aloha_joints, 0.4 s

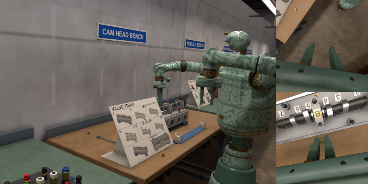R joints 100 51 -98 92 -112 103 -126, 492 -276 209, -9 10 -99, 71 70 1, 12. L joints 128 66 -112 106 -114 115 -105, 433 363 316, 0 0 -100, -97 26 0, 36. Torso joints 368. Base. Camera 943 1445 534, -16 -97 -16, -99 15 6
[2.228, 1.157, -1.957, 1.851, -1.989, 2.004, -1.837, 0.33, 1.739, 0.883, -1.710, 1.608, -1.952, 1.794, -2.198, 0.11, 0.368, 0.000, 0.000, 0.000]

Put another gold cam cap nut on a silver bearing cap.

[2.229, 1.158, -1.957, 1.852, -1.989, 2.004, -1.837, 0.33, 1.754, 0.859, -1.720, 1.702, -1.949, 1.809, -2.278, 0.00, 0.368, 0.000, 0.000, 0.000]
